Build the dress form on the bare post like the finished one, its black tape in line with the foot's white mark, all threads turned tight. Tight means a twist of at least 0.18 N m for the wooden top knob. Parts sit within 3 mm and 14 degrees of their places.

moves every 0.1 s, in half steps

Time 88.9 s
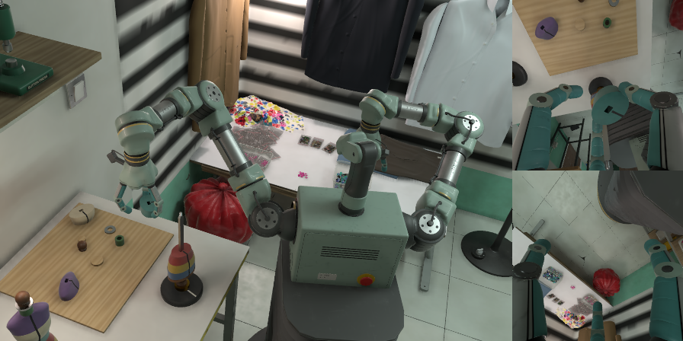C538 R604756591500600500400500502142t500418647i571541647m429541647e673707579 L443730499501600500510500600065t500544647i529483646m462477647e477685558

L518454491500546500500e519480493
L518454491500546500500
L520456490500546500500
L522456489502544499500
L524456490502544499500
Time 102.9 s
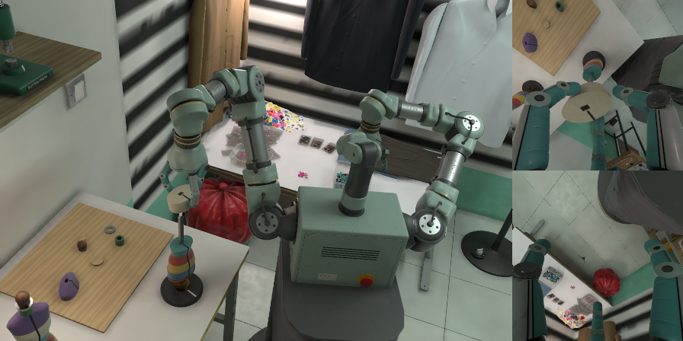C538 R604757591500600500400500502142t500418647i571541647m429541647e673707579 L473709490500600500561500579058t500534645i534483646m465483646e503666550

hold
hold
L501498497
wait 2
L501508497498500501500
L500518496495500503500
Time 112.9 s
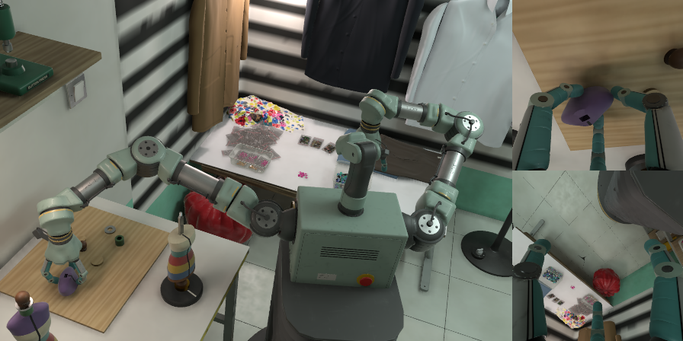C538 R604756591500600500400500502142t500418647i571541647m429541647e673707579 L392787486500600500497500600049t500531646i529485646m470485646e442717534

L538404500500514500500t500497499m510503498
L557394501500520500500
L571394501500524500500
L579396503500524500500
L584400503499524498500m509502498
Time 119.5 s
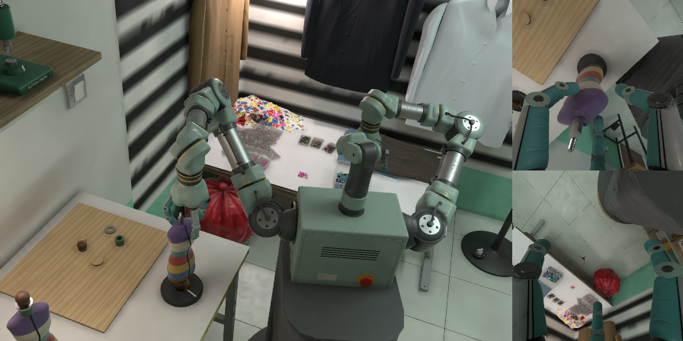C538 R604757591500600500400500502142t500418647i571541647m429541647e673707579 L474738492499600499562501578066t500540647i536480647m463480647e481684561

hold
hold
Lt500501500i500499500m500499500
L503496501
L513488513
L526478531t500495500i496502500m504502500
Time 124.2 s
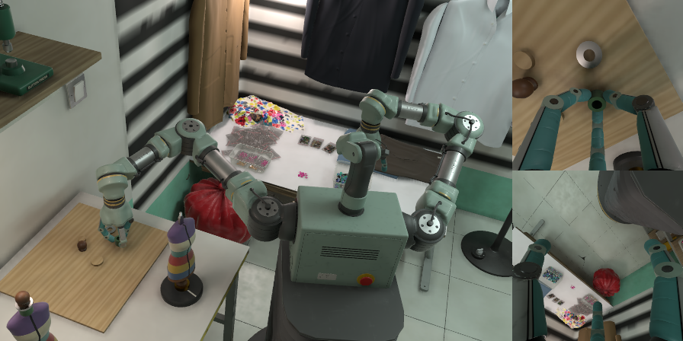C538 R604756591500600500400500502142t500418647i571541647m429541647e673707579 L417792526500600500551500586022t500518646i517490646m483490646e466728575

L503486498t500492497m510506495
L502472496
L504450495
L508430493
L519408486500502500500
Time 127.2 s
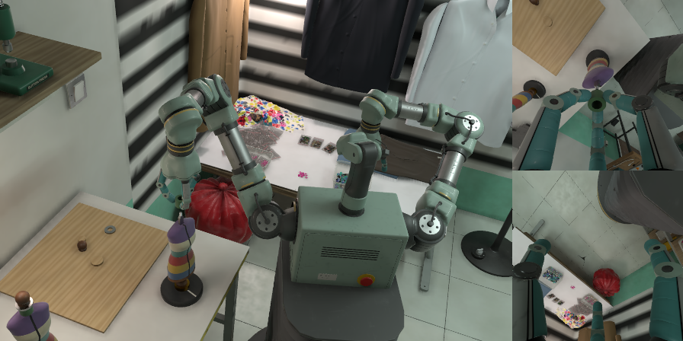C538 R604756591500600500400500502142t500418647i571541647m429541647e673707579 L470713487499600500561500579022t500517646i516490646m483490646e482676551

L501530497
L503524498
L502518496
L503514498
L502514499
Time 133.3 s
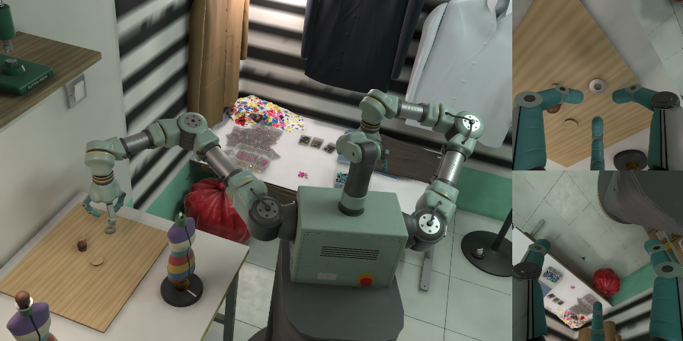C538 R604756591500600500400500502142t500418647i571541647m429541647e673707579 L407782539500600500552500586046t500531633i526485633m473484633e467723575

hold
L502500499
L502518499
L502540499
L501556497
L501558497
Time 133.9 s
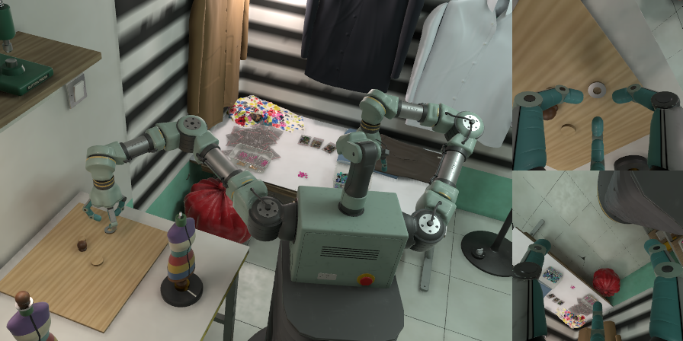C538 R604756591500600500400500502142t500418647i571541647m429541647e673707579 L407788539500600500552500586046t500531633i526485633m473484633e466726576

L502548499500500500500
L502536499t500497500i496502500m504502500
L502522499t500489500i489506500m510506500
L502514499m510506500
Lt500495500i496502500m504503500
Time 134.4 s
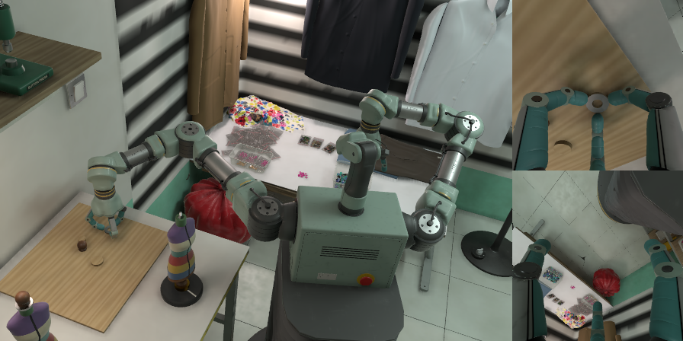C538 R604756591500600500400500502142t500418647i571541647m429541647e673707579 L407796539500600500552500586029t500523633i519489633m480489633e466732576

Lt500499499i498501498m502501498
Lt500498498i497502497m504502497
hold
Lt500497499
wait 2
L501496497
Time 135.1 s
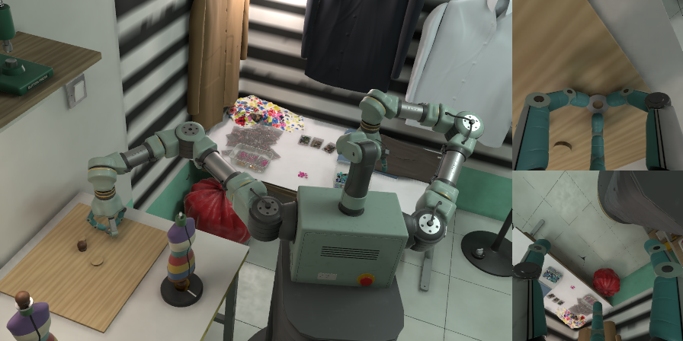C538 R604757591500600500400500502142t500418647i571541647m429541647e673707579 L407797539500600500552500586028t500522632i518489632m481489632e466732576

L501492497
L501484497
L503476498t500497498i496503498m504503498
L503466498t500496498i495503498m505503498
L503458498i494503497m506503497
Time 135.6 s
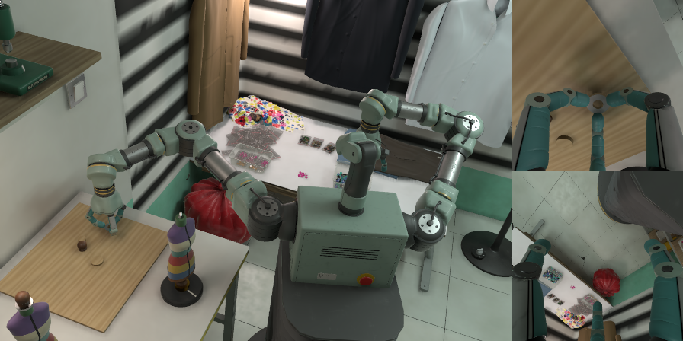C538 R604756591500600500400500502142t500418647i571541647m429541647e673707579 L407793539500600500552500586028t500522632i518489632m481489632e466730576

L502456499
L502458499e504486500
L502472499e503494501
hold
hold
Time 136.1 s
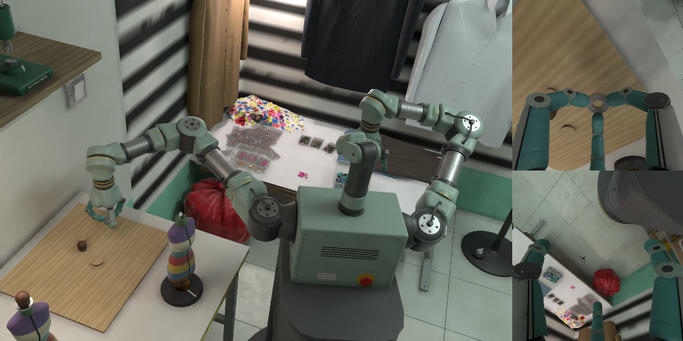C538 R604756591500600500400500502142t500418647i571541647m429541647e673707579 L407787539500600500552500586028t500522632i518489632m481489632e466726576

hold
L501486497
L502470496t500495497i495504497m507503496
L504446495
L511428491
L527408479500502500500
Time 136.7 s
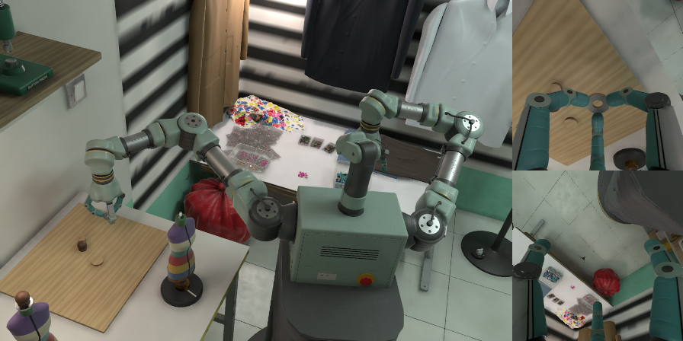C538 R604756591500600500400500502142t500418647i571541647m429541647e673707579 L408780539500600500552500586028t500522632i518489632m481489632e467722575

L544398464499504498500
L559394450
L566398443499504498500
L571402440500504500500
L573404439500506500500
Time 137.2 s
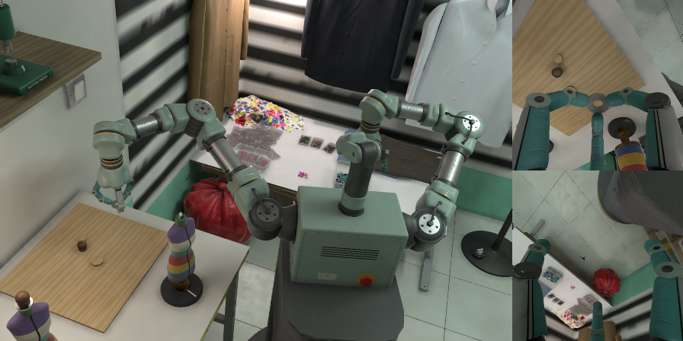C538 R604756591500600500400500502142t500418647i571541647m429541647e673707579 L419758529500600500554500584028t500522632i518489632m481489632e472708573

L575406438499506498500
L576408437
L578408436499504498500
L577410434499504498500
L579412433499506498500
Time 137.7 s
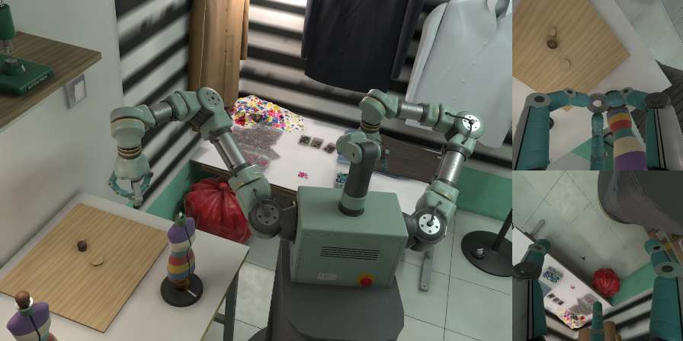C538 R604757591500600500400500502142t500418647i571541647m429541647e673707579 L435738515500600499557500582028t500522632i518489632m481489632e477696568

L579414433e514456473
L581416432497506499500e515456470
L582420431e514456466
L587428428499506498500e513454464
L590438424499504498500
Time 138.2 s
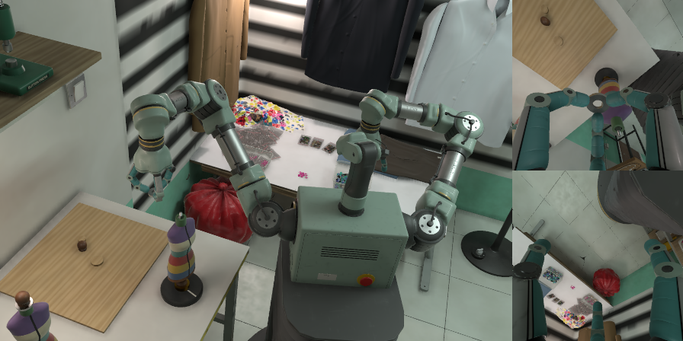C538 R604757591500600500400500502142t500418647i571541647m429541647e673707579 L453721501501600498560501580028t500522632i518489632m481489632e480685560

L587460428499504498500
L577482434
L560498449
L542502465
L525502480
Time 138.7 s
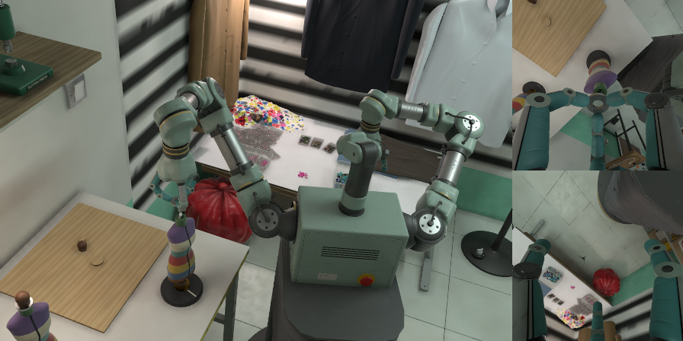C538 R604756591500600500400500502142t500418647i571541647m429541647e673707579 L468716488501600498562501579028t500522632i518489632m481489632e478680553

hold
L504498495
hold
hold
L502510496
L502522496499500503500
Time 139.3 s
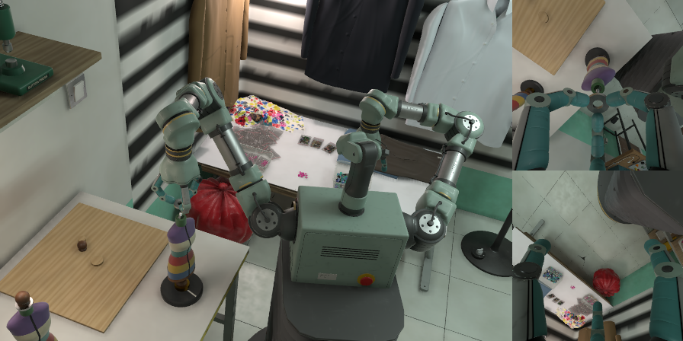C538 R604757591500600500400500502142t500418647i571541647m429541647e673707579 L469717487501600498562501579028t500522632i518489632m481489632e477680552

L502528496
L501524497
L501518497
L501514497
L502514496
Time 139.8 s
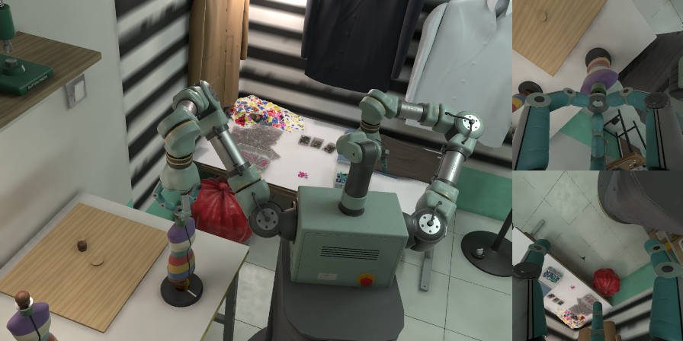C538 R604756591500600500400500502142t500418647i571541647m429541647e673707579 L469722487500600498562502579028t500522632i518489632m481489632e474684554

L503514498
L503518498
L502520499
L501514497
Lt500496498i496504497m505503497
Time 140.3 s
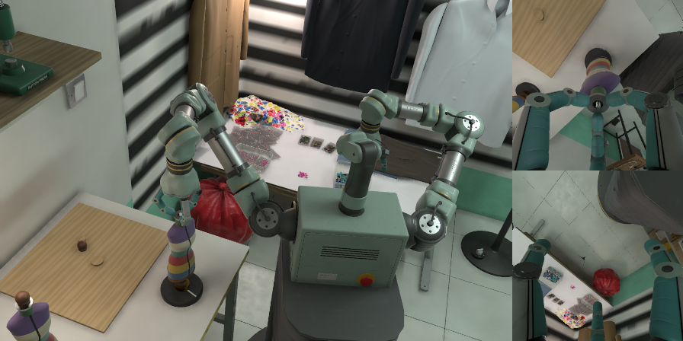C538 R604757591500600500400500502142t500418647i571541647m429541647e673707579 L469727487500600498562502579028t500522632i518489632m481489632e472686554

Lt500499499i499501499m502501499
Lt500501500i501500500m499500500
L503496498t500502500i502499500m498499500
Lt500504500i503498500m496498500
Lt500508500i507496500m493496500
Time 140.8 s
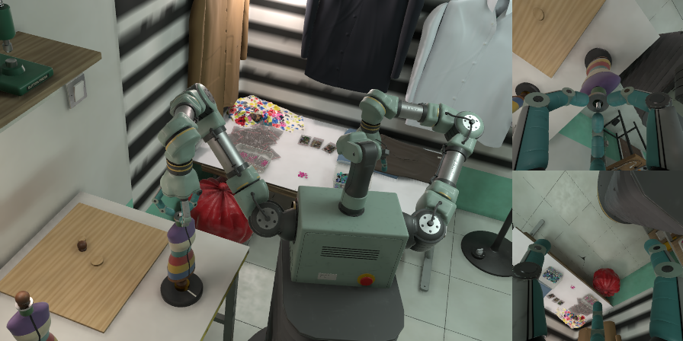C538 R604756591500600500400500502142t500418647i571541647m429541647e673707579 L469727487500600498562502579031t500524632i520488632m479488632e472686554

Li507496500
hold
Lt500502501i503498501
Lt500507506i506496506m494496506
Lt500520513i519489514m481489514
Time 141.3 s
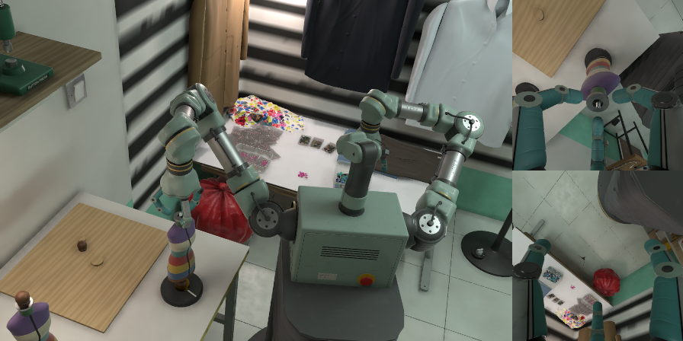C538 R604756591500600500400500502142t500418647i571541647m429541647e673707579 L469727487500600498562502579048t500532634i527484634m473484634e472686554

Lt500539515i530483515m470482515
Lt500541509i535481509m465480509
Lt500529501i525486502
Lt500515498i516491498m483491498
hold
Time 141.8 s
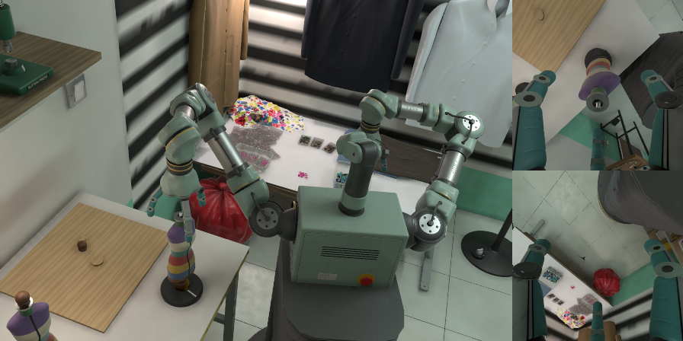C538 R604756591500600500400500502142t500418647i571541647m429541647e673707579 L469727487500600498562502579140t500579647i567461648m433461648e472686554

hold
hold
L501476497
L497452499t500495500i497502500m504502500
L475430508t500488500i490506500m510506500
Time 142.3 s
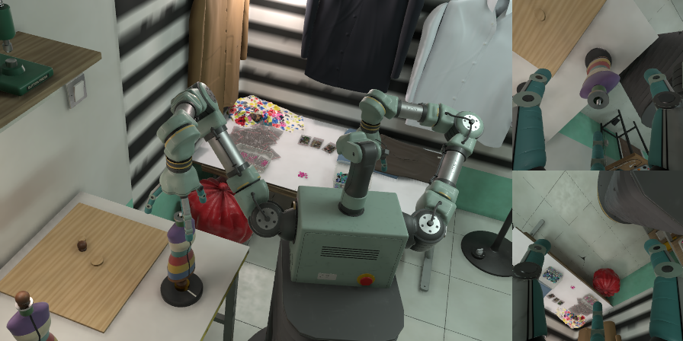C538 R604757591500600500400500502142t500418647i571541647m429541647e673707579 L469725487500600498562502579142t500582647i570460647m429460647e474684554

L449428520501498502500m510505500
L418462531501496502500t500491499i491505499m509505499
L400504540t500494499i491505499m509505499
L394546541500496500500t500494500i491505500m510505500
L396566540501496502500t500494500i490506500m511506500
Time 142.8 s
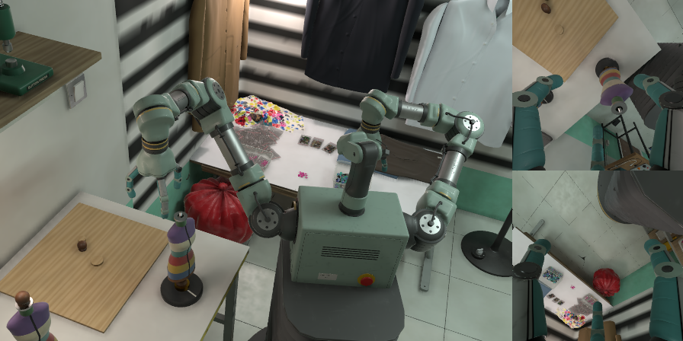C538 R604757591500600500400500502142t500418647i571541647m429541647e673707579 L452718494500600497560502580112t500566647i554469647m446469646e477682555

L401578537501494502500t500494500i489506500m511506500e458556523
L405582537t500493500i490506500m510506500e459558521
L409584535503496501500t500492500i490506500m510506500e460558519
L410586534503496501500t500492500i490506500m510506500
L410586534502496503500t500491500i490506500m510506500
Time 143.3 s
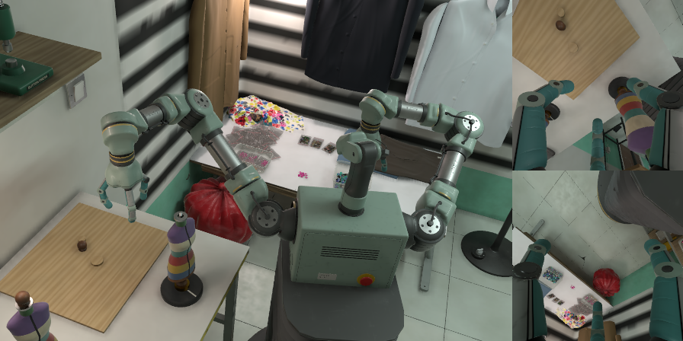C538 R604756591500600500400500502142t500418647i571541647m429541647e673707579 L431737502501600498557501582082t500555647i540477647m461477647e468694559

L410588534502496503500t500491500i489506500m510506500
L411588535501496502500t500490500i489506500m510506500
L411588535501496502500t500488500i494503500m505503500
L411588535501494502500t500488500i495503500m504503500
L413588534t500488500i497502500m503502500
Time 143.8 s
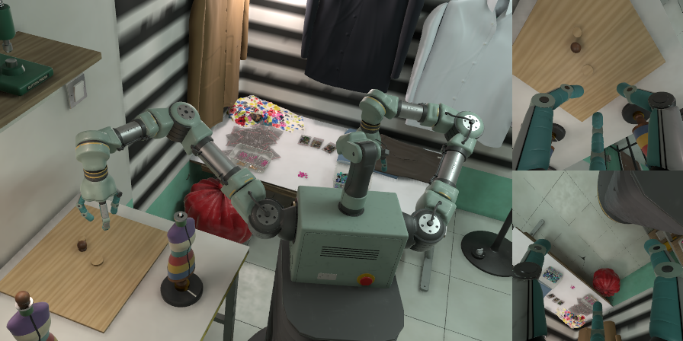C538 R604756591500600500400500502142t500418647i571541647m429541647e673707579 L411757510500600498554501584053t500539647i528484647m472484647e460706559

L413588534504496502500t500497499i494503498m505503498
L415586533503496501500t500487496i481511492m520511492
L428572528t500497499i497502499m503501499
L446552519501498502500t500487497i488507495m512507496
L471528510t500502502i510494504m491495504
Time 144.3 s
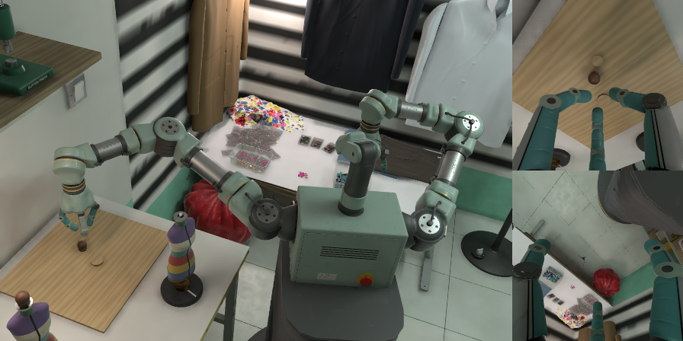C538 R604756591500600500400500502142t500418647i571541647m429541647e673707579 L393775517501600499552500585028t500527645i517491643m483490643e452716555

hold
hold
hold
hold
L501520497
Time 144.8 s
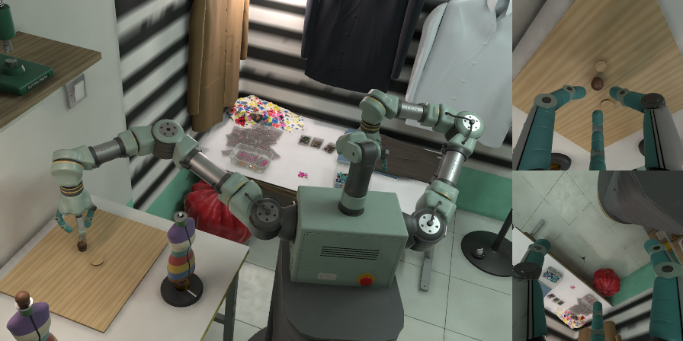C538 R604757591500600500400500502142t500418647i571541647m429541647e673707579 L392776518500600500552500585041t500529646i525486646m476486646e451717555

L501542497500498500500
L501558497
L501558497
L501548497
L503536498t500496500i497502500m503502500
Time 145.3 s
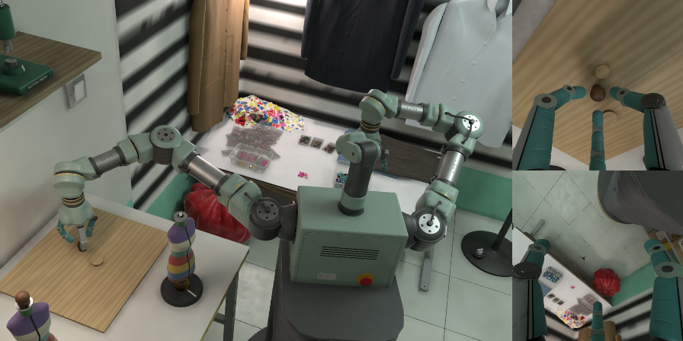C538 R604757591500600500400500502142t500418647i571541647m429541647e673707579 L391787518500600500551500586041t500529646i525486646m476486646e450724556

L502522499t500489500i490506500m510506500
L503512498t500489500m509505500
L501506497t500497499i495503498m504502498
Lt500500501i499500500m501500500
Lt500497499i496502498m504503498
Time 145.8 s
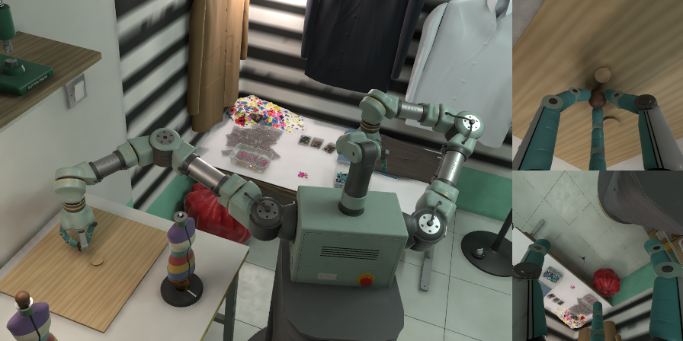C538 R604756591500600500400500502142t500418647i571541647m429541647e673707579 L391791518500600500551500586026t500521646i518490646m482490646e450726556

L502498499t500493498i491505497m509505497
Lt500490496i488507495m512507495
Lt500491496
hold
L501494497
L501486497
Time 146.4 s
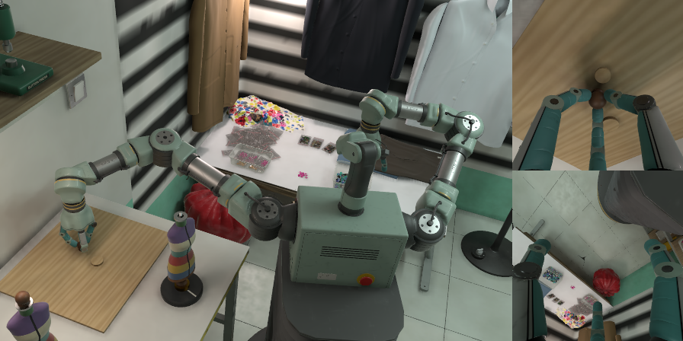C538 R604757591500600500400500502142t500418647i571541647m429541647e673707579 L391791518500600500551500586023t500519646i517490646m484491646e450726556

L502472496
L507450496500498500500
L514430496502494499500
L530408488501486502500
L547396481501478502500
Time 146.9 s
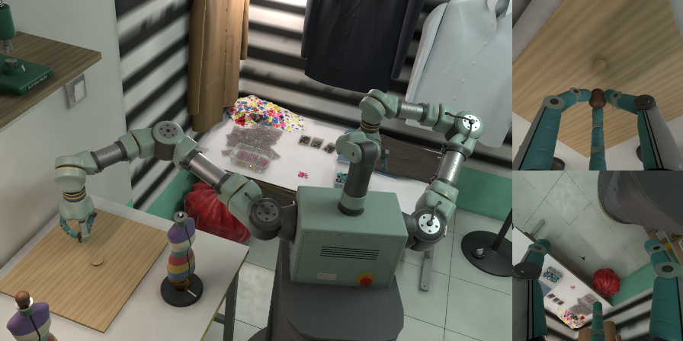C538 R604756591500600500400500502142t500418647i571541647m429541647e673707579 L394778517499600500547500588023t500519646i517490646m484491646e451719556

L563392473500472500500
L573396470500470500500
L581400467500468500500
L582402466500468500500
L584402465501468497500
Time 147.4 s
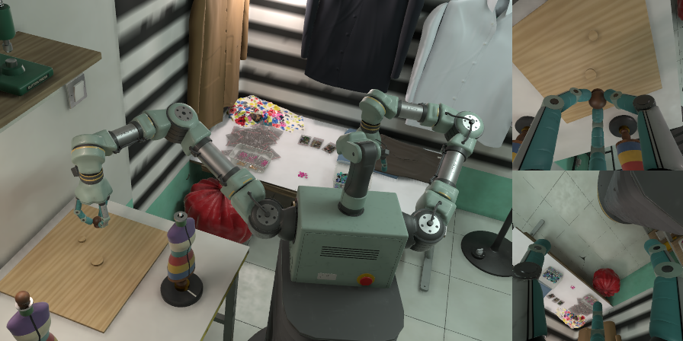C538 R604757591500600500400500502142t500418647i571541647m429541647e673707579 L408758511499600500527500596023t500519646i517490646m484491646e460705558

L584404465501470497500
L586404464501470497500
L587406466500470500500
L587408466500470500500
L589408465500470500500
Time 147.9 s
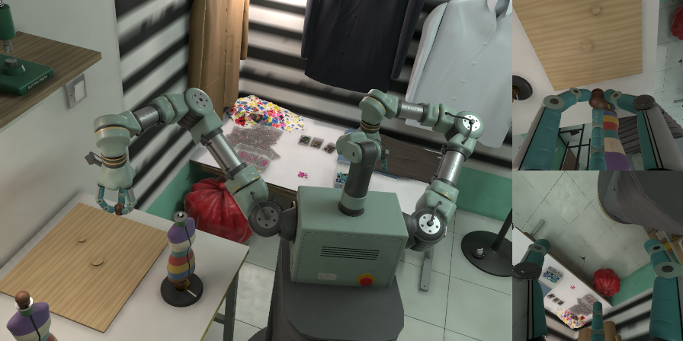C538 R604757591500600500400500502142t500418647i571541647m429541647e673707579 L429736503499600500502500600023t500519646i517490646m484491646e469692557

L589410462499470498500
L589410462499468498500
L592414463499468498500m511505495
L594416462500470500500
L600426460500470500500
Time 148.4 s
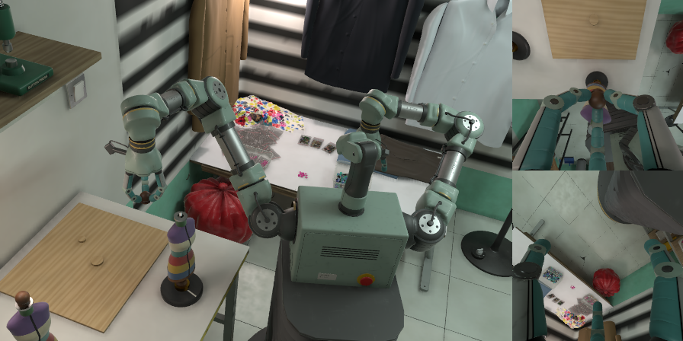C538 R604756591500600500400500502142t500418647i571541647m429541647e673707579 L448717495499600500479500598023t500519646i517490646m484490646e479680554

L603436458500470500500
L600458460501474497500e524480490
L590480464501480497500
L571496471501488497500
L549502477500494500500
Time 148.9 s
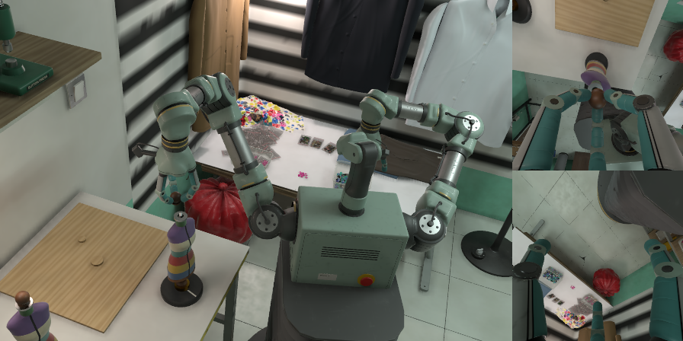C538 R604757591500600500400500502142t500418647i571541647m429541647e673707579 L466711488500600501464499593023t500519646i517490646m484490646e485674550

L527502486
hold
L505498497499500498500
hold
hold
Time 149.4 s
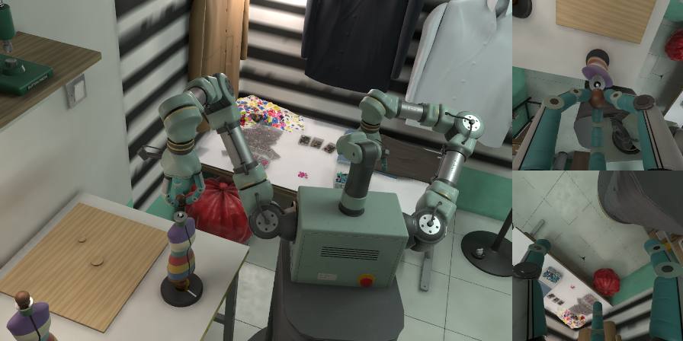C538 R604756591500600500400500502142t500418647i571541647m429541647e673707579 L470711487500600500463500593023t500519646i517490646m484490646e484674550

L501498497500472500500
L501498497500442500500
L501498497500412500500
L501498497500396500500
L503498498500386500500
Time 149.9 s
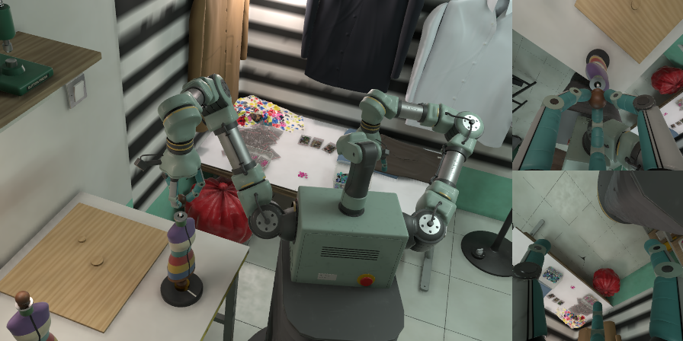C538 R604757591500600500400500502142t500418647i571541647m429541647e673707579 L470711487500600500421500562023t500519646i517490646m484490646e482676550

L503498498501384502500
L503498498501382502500
L502498496500384500500
L501498497500398500500
L501498497500418500500
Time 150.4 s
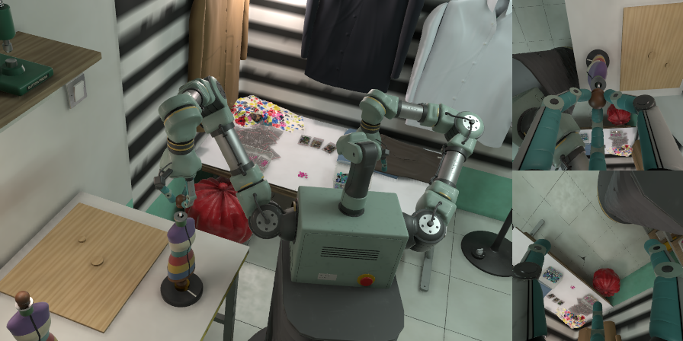C538 R604756591500600500400500502142t500418647i571541647m429541647e673707579 L470711487500600500401500489023t500519646i517490646m484490646e479678550

L502498499500448500500
Lt500493497i488506494
hold
hold
hold
L501506497503498501500
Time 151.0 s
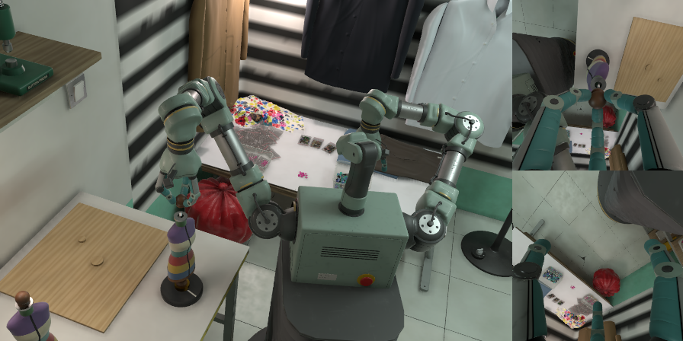C538 R604756591500600500400500502142t500418647i571541647m429541647e673707579 L470711487500600499406500467023t500519646i517490646m484490646e479678550

L501514497
L499520498502496499500
L499520498
L499518498500496500500
L501516497
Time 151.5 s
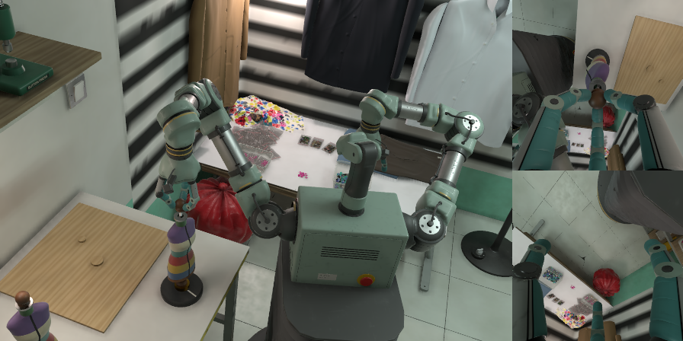C538 R604757591500600500400500502142t500418647i571541647m429541647e673707579 L469715487500600500406500465023t500519646i517490646m484490646e476680551

L502512496
L502508496
L503506498
L503506498
L502506499
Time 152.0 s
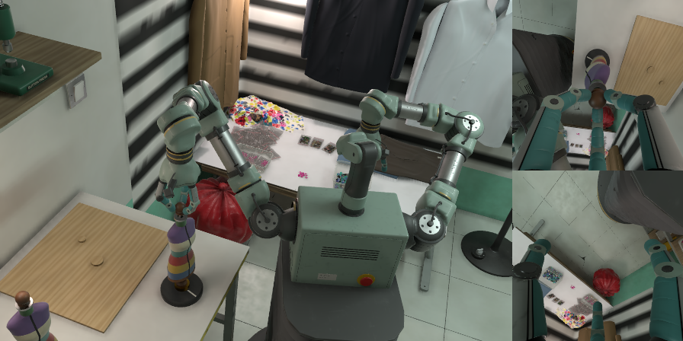C538 R604756591500600500400500502142t500418647i571541647m429541647e673707579 L469718487500600501407500464023t500519646i517490646m484490646e474682551

L501506497
hold
hold
hold
L503500498
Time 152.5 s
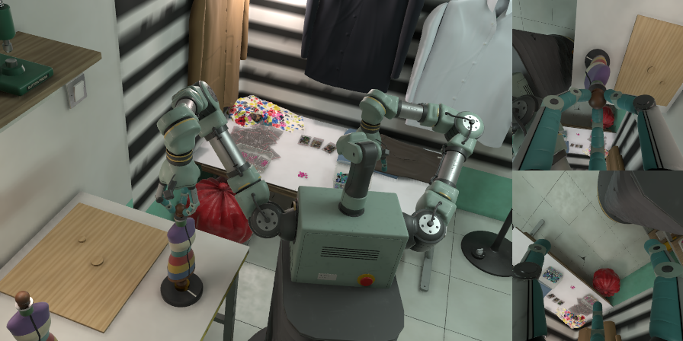C538 R604757591500600500400500502142t500418647i571541647m429541647e673707579 L469719487500600501407500464023t500519646i517490646m484490646e474683551

L503502498m512506494
L502504496
L501504497500504500500
L501502497500530500500e496506505
L501502497500562500500
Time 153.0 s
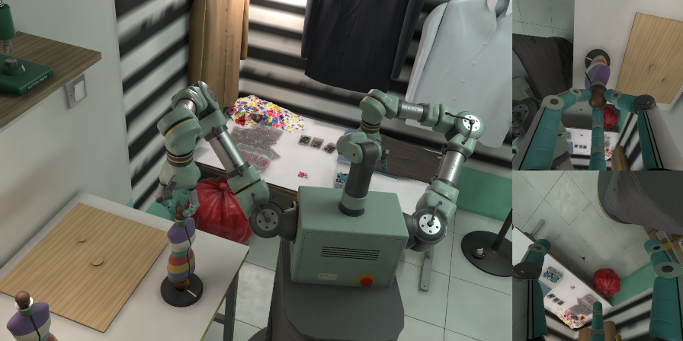C538 R604757591500600500400500502142t500418647i571541647m429541647e673707579 L469719487500600500405500468022t500520646i517490646m484491646e473683552

L501500497500596500500
L501500497500616500500
L501500497500628500500
L501502497500632500500e513494506
L501500497500634500500
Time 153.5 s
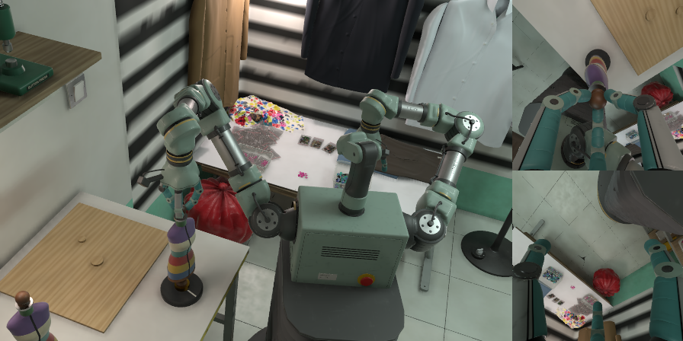C538 R604757591500600500400500502142t500418647i571541647m429541647e673707579 L469720487500600500417500556022t500520646i516490646m483491646e476681552

L501500497502634499500i490507494m512505494
L501500497502634499500
L501500497502634499500
L501500497501634502500e526488508
L502500499501634502500
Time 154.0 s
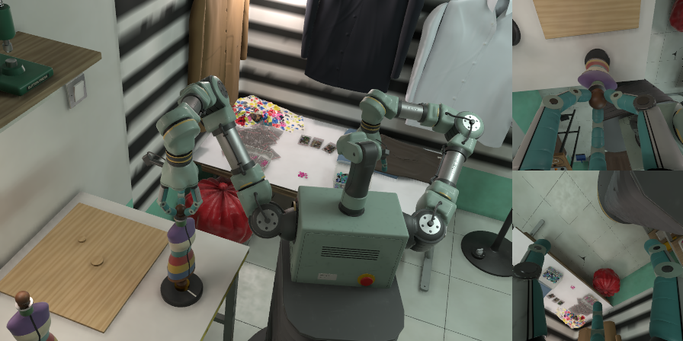C538 R604757591500600500400500502142t500418647i571541647m429541647e673707579 L469720487501600500503500600023t500520646i517490646m484491646e480678552

L502500499500634500500
L502500499500632500500
L501500497500632500500
L501500497500632500500
L502500499500632500500
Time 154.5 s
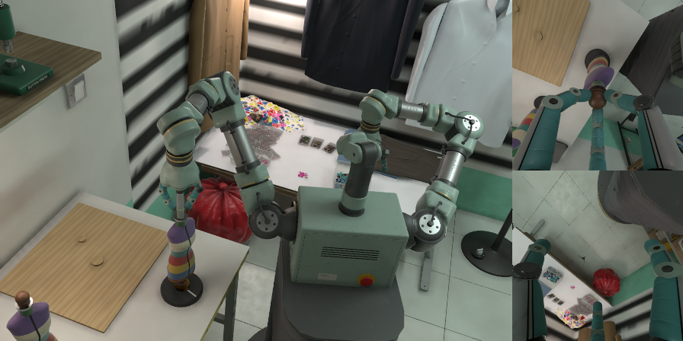C538 R604757591500600500400500502142t500418647i571541647m429541647e673707579 L469720487500600499585500552023t500519646i517490646m484491646e488674552

L502500499500632500500
L502500499500632500500
L502500499500632500500
L502500499500632500500
L502500499500632500500
